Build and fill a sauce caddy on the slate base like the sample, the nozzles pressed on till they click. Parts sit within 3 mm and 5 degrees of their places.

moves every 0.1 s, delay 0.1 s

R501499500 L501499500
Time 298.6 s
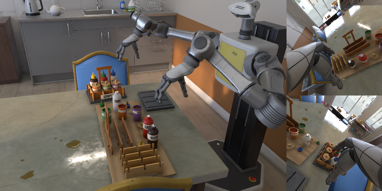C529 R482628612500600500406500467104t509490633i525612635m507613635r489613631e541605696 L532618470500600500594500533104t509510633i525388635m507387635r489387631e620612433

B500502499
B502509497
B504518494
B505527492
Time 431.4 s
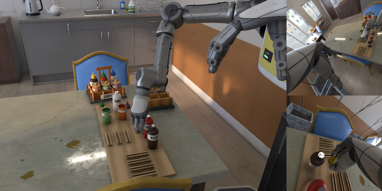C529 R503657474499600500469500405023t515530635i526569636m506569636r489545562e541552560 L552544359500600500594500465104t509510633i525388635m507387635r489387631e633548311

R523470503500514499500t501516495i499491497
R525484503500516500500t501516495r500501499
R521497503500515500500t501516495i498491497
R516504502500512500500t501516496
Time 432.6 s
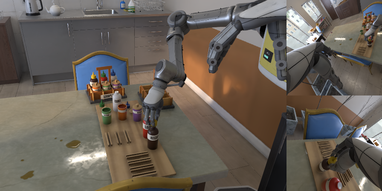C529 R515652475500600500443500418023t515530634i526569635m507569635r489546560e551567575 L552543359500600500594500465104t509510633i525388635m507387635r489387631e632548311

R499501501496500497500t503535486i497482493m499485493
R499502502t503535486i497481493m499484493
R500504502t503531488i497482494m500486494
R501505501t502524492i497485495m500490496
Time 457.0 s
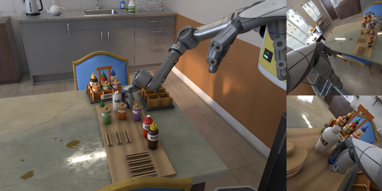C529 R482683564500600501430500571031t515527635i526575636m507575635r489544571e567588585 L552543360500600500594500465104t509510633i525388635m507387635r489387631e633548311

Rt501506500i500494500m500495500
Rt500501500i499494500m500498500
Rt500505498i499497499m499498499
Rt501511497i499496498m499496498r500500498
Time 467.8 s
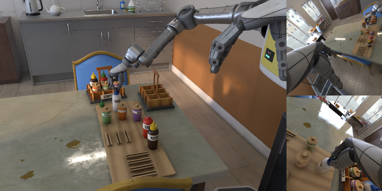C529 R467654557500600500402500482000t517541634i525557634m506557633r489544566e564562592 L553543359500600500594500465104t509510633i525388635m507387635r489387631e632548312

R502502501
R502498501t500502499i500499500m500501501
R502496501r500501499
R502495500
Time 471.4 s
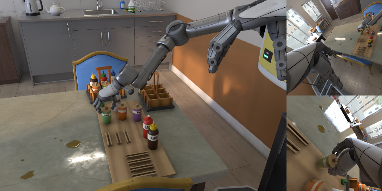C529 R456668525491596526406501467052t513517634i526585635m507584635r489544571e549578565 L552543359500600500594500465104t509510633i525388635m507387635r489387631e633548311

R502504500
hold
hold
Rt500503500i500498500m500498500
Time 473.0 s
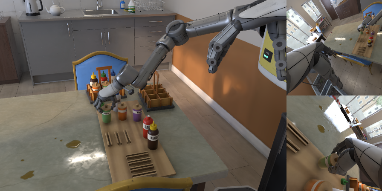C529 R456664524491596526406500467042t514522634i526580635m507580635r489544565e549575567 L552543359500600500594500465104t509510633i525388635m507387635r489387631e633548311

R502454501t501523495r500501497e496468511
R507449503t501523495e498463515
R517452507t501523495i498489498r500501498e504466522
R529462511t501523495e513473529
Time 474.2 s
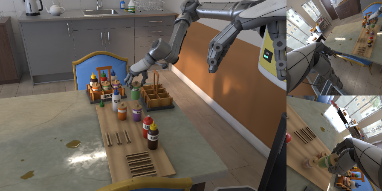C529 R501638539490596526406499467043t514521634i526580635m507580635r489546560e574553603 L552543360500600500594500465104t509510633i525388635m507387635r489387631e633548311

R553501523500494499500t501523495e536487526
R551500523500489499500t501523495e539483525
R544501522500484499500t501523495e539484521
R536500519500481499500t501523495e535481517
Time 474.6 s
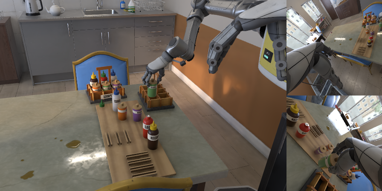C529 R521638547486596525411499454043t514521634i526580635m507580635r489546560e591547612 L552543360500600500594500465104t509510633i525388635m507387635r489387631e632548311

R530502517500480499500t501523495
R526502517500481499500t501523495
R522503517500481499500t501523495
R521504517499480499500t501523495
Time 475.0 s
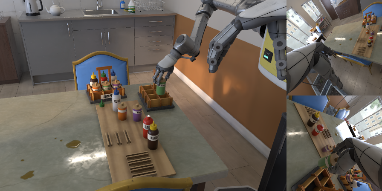C529 R532640554480596520430500428043t514521634i526580635m507580635r489546560e603540617 L552543360500600500594500465104t509510633i525388635m507387635r489387631e632548311

R519505517499480499500t501523495
R517505518500480499500t501523495
R514505518500480499500t501523495
R512505519500480500500t500523495
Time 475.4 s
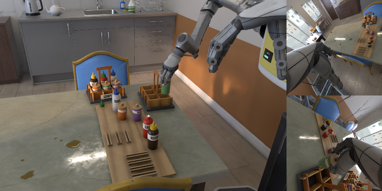C529 R538641560476596514450500413043t514521634i526580635m507580635r489546560e611536618 L552543360500600500594500465104t509510633i525388635m507387635r489387631e632548311

R510505519500481500500t500523495
R509505520500481499500t500523495
R506505520500481499500t500523495
R504505520500481500500t500523495
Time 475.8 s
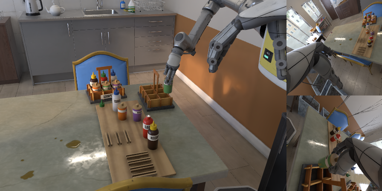C529 R541644568473596506480500402043t514521634i526580635m507580635r489546560e614537619 L552543360500600500594500465104t509510633i525388635m507387635r489387631e632548311

R501504520500481500500t500523495
R499504521500481500500t500523495
R497504522500480499500t500523495
R495504522500480499500t500523495
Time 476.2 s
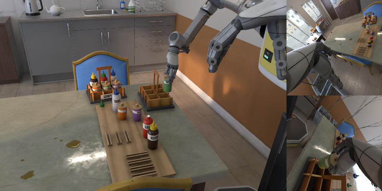C529 R541646577473596497509500400043t514521634i526580635m507580635r489546560e611540619 L552543360500600500594500465104t509510633i525388635m507387635r489387631e632548311

R492504523500481500500t500523495
R490505523500482500500t500523495
R487504523501482500500t500523495
R487504522501483500500t500523495
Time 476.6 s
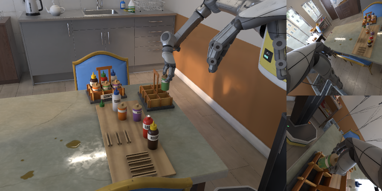C529 R537648585474596491532499405043t514521634i526580635m507580635r489546560e605546618 L552543360500600500594500465104t509510633i525388635m507387635r489387631e632548311

R488505518501486500500t500523495
R491507514501489500500t500523495
R494509509501493500500t500523495m500489497
R496509505501496500500t500523495
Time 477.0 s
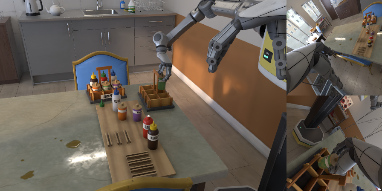C529 R533651592476596486548500412043t514521634i526580635m507580635r489546560e598552615 L552543360500600500594500465104t509510633i525388635m507387635r489387631e632548311

R499505503501498500500t500523495
Rt500523494
R501499500t500523494
Rt500523495
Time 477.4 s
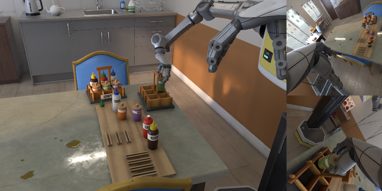C529 R532653593476596487549500413043t514521634i526580635m507580635r489546560e597554615 L552543360500600500594500465104t509510633i525388635m507387635r489387631e632548311

Rt499523495
R500499499t499523495
R500502499501500500500t499523495
R500509499t499523495
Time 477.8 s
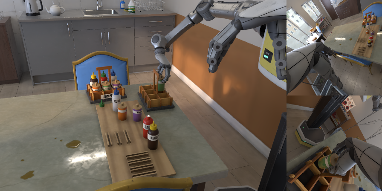C529 R532654593476596488549501413043t514521634i526580635m507580635r489546560e596555614 L552543360500600500594500465104t509510633i525388635m507387635r489387631e632548311

R501515499t499523494
R501521499t499523494
R501522500500500500500t499523494
R502520500t499523495
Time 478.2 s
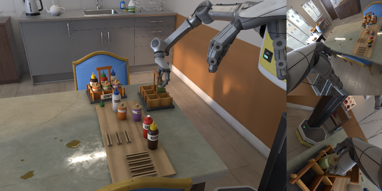C529 R532662593477596487549500413043t514522634i526580635m507580635r489546560e594561613 L552543360500600500594500465104t509510633i525388635m507387635r489387631e632548311

R502515500t499523495
R501510500t499523495
R501507499t499523495
Rt499523494
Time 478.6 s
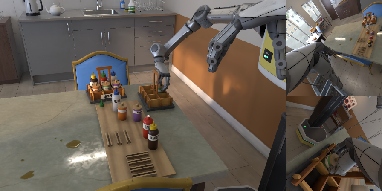C529 R532668592477596487549500413043t514521634i526580635m507580635r489546560e593565612 L552543360500600500594500465104t509510633i525388635m507387635r489387631e632548311

Rt499523494
Rt499523494
Rt499523495
R501500500t499517497i499491499m500491498
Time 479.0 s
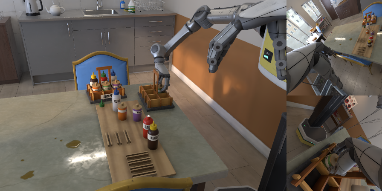C529 R532668592477596487549501413043t514521634i526580635m507580635r489546560e593565612 L552543360500600500594500465104t509510633i525388635m507387635r489387631e632548311

R501499500t500506499i500497499m500497499
Rt500500499i500501500m500501500
R501498500t500499500
R501496500i500501500m500501500
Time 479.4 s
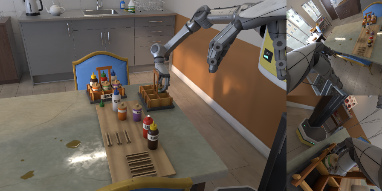C529 R532668593477596487549501413047t513519634i526581635m507582635r489546560e593565612 L552543360500600500594500465104t509510633i525388635m507387635r489387631e632548311

R501491500i500501500m500501500
R501484499t500498500i500503500m500503500
R501475498t500497500i500504500m500504500
R503468496500501500500m500502500
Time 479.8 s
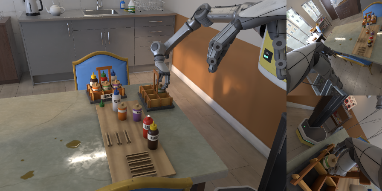C529 R532662592477596488549501413051t513517634i526584635m507585635r489546560e594560613 L552543360500600500594500465104t509510633i525388635m507387635r489387631e632548311

R509470489500502499500r500498505
R515477479501503497500
R520487466502505496500r500499507
R522494455502507495500t500501500r500499506
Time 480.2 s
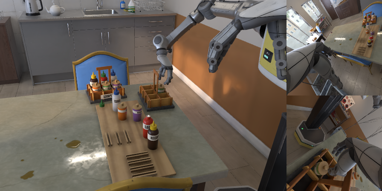C529 R538653582480598492544501410053t513516634i526585635m507585635r489544567e599551616 L552543360500600500594500465104t509510633i525388635m507387635r489387631e632548311

R517498447502509493500r500499505
R508499443503511491500r500499503
R493499443503512490500r500500502
R478499446503513490500
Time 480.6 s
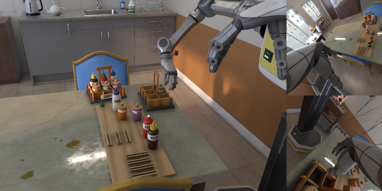C529 R538652559492600498529501404053t513517634i526585635m507585635r489543571e594551614 L552543360500600500594500465104t509510633i525388635m507387635r489387631e632548311

R465499453502512491500
R457499460502511491500
R452499466501511492500
R450500469501511493500e458515465
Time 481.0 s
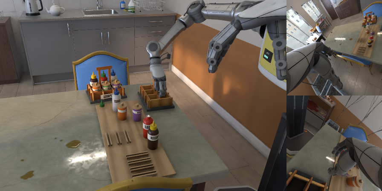C529 R522653545504600501515500401052t513517634i526585635m507585635r489544571e577558604 L552543360500600500594500465104t509510633i525388635m507387635r489387631e632548311

R450503473501510493500e458517460
R452506476501508494500
R461509481501506496500
R471509486500505497500
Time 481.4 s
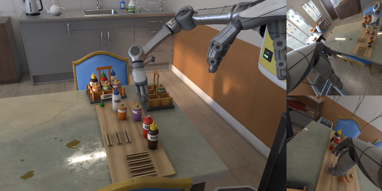C529 R502655535514599500503500400052t513517634i526585635m507585635r489544571e561565588 L552543360500600500594500465104t509510633i525388635m507387635r489387631e633548311

R482508491500504499500
R489507495500502500500
R495505498
hold
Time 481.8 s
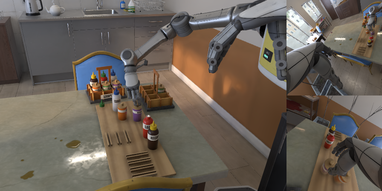C529 R496658532516599500499500400052t513517634i526585635m507585635r489544571e556570581 L552543360500600500594500465104t509510633i525388635m507387635r489387631e633548311

hold
hold
hold
hold
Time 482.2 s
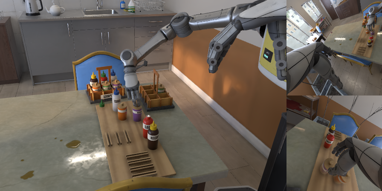C529 R496658532515599500499500400052t513517634i526585635m507585635r489544571e557570581 L552543360500600500594500465104t509510633i525388635m507387635r489387631e633548311

R501510501i500499500
R501520501
R502523501
R501518501
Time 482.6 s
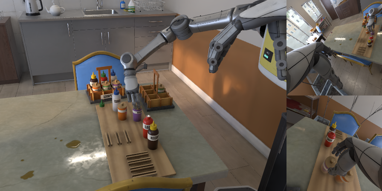C529 R496666532516599500499500400052t513517634i526584635m507585635r489544571e556575579 L552543360500600500594500465104t509510633i525388635m507387635r489387631e633548311

R501513501
R502509501
R502505501
hold
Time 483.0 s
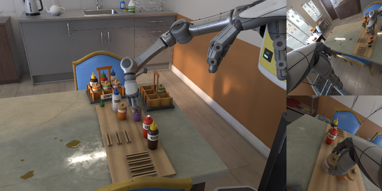C529 R496670532515599500499500400052t513517634i526584635m507585635r489544571e556578577 L552543360500600500594500465104t509510633i525388635m507387635r489387631e633548311

hold
hold
Rt501503500i500497500m500496500
R501499500t501505500i500495500m500495500
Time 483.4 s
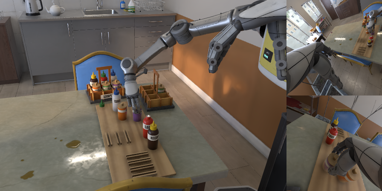C529 R496670532515599500499500400049t513518634i526583635m507583635r489544571e556578577 L552543360500600500594500465104t509510633i525388635m507387635r489387631e633548311

Ri500495500m500495500
Rt501504500i500495500m500495500
Rt500505499i499498499m500497499
Rt501514498i499494499m500494498r500500497
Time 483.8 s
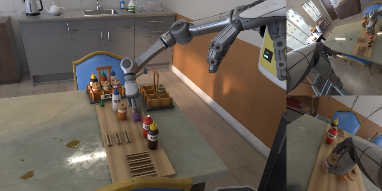C529 R496670532515599500499500400045t513519634i526580635m507580636r489544571e556578577 L552543360500600500594500465104t509510633i525388635m507387635r489387631e633548311

Rt502523495i499491498m500491497
Rt502523495i499490498m500490497r500500497
R501495501t502523495i499488498m500488497r500500497
R501488501t502523495i498488498r500500497
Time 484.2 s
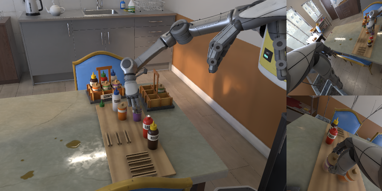C529 R496669532515599500499500400042t514522634i526580635m507580635r489544568e556578577 L552543360500600500594500465104t509510633i525388635m507387635r489387631e633548311

R501482506500501500500t502523495r500500497
R501479515500503500500t502523495r500501497
R502478527500505500500t502523495r500501497
R502478537500506500500t502523495r500501497
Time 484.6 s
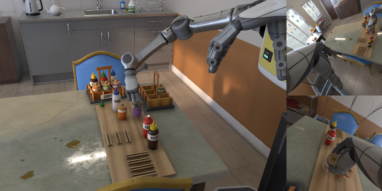C529 R497660540515599500494500400042t514521634i526580635m507580635r489545563e559572583 L552543360500600500594500465104t509510633i525388635m507387635r489387631e633548311

R503478546500508499500t502523495r500501497
R503477550499509499500t502523495
R504479553500510500500t502523495r500501499
R504482554500510500500t501523495
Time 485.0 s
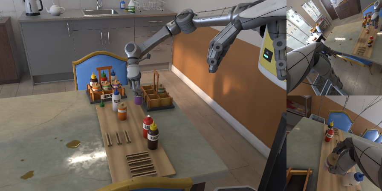C529 R498652561515599497481500402042t514521634i526579635m507580635r489546561e567566594 L552543360500600500594500465104t509510633i525388635m507387635r489387631e633548311

R505486555500511500500t501523495
R506490556500512500500t501524495
R507493556500512500500t501524495
R508494556500513500500t501523495
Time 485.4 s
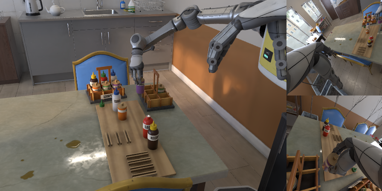C529 R501649581515599494467500406042t514521634i526580635m507580635r489546561e575563602 L552543360500600500594500465104t509510633i525388635m507387635r489387631e633548311

R509494555500514500500t501523494
R511493555501515500500t501523494
R513493554501516500500t501523494
R514492554501517500500t501523495
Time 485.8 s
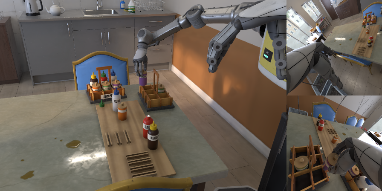C529 R506646604513599491447500415042t514521634i526580635m507580636r489546561e583563607 L552543360500600500594500465104t509510633i525388635m507387635r489387631e633548311

R516493551500518500500t501523495e517496511
R516493546500519500500t501523495
R517494541501520500500t501523495
R517496534501519500500t501523495
